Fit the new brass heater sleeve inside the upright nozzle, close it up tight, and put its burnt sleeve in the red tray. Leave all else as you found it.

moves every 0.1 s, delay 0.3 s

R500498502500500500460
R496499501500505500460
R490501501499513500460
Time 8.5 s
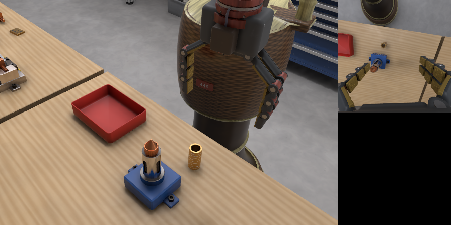C541 R524589358500600500583501444132e543458441

R478505501499519500500
R465508501500521500500
R456509501500521500460
R452510500500521500460
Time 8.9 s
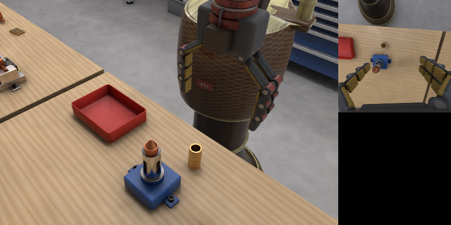C541 R521590358500600500576500435131e542458441

R453511501499521500460
R455513501499521500460
R465514501500521501460
R479513500500520501460
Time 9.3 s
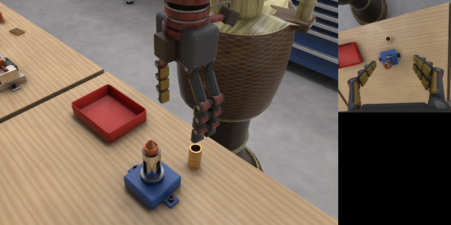C541 R501595357501600500550500413096e532463436

R491509501500515501500
hold
hold
hold
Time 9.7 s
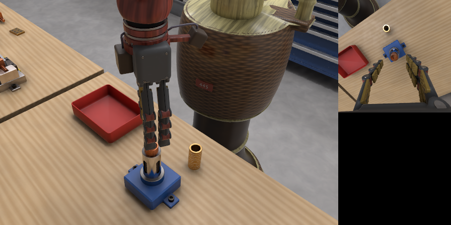C541 R491601357501600500527500404064e527466433

R500499501500500500500
hold
R500500501500502500500
R501505502500509500500
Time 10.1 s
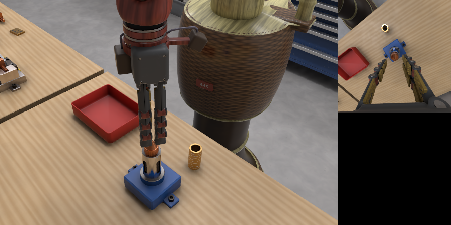C541 R491601358500600500524500403047e527466433

R501512503500517500500
R501519503499521500500
R500520502499521500500
R500518501500521500500
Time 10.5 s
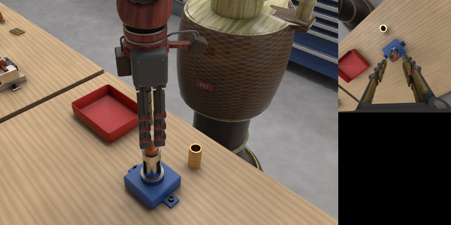C541 R492604358500600500512500401047e526467432

R500514501500519500469
R500508502500512500500
R500502502
hold
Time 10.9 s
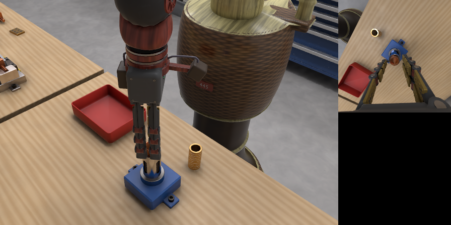C541 R492612358500600500483500401047e525471428

hold
hold
hold
hold
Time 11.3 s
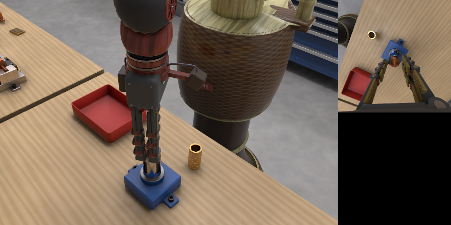C541 R492613358500600500479500402036e525471428

hold
R499498501499479500500
R499498501499457500500
R499498501499445500500
